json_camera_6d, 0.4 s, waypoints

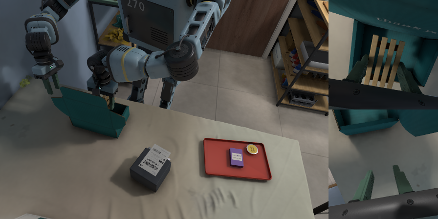R -483 -90 983, 0 82 57, -24 55 -80, 40. L -254 -22 957, -10 72 68, -96 -26 13, 57. Base. Camera 863, 7 -63 -77
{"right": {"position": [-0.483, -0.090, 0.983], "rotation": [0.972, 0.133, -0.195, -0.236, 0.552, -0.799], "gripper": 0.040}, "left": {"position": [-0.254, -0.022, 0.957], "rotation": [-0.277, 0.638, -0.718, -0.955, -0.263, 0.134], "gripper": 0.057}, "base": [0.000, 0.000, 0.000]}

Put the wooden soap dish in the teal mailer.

{"right": {"position": [-0.483, -0.090, 0.983], "rotation": [0.972, 0.133, -0.195, -0.236, 0.553, -0.799], "gripper": 0.040}, "left": {"position": [-0.324, -0.021, 0.986], "rotation": [-0.249, 0.642, -0.725, -0.962, -0.248, 0.110], "gripper": 0.047}, "base": [-0.001, 0.000, 0.000]}
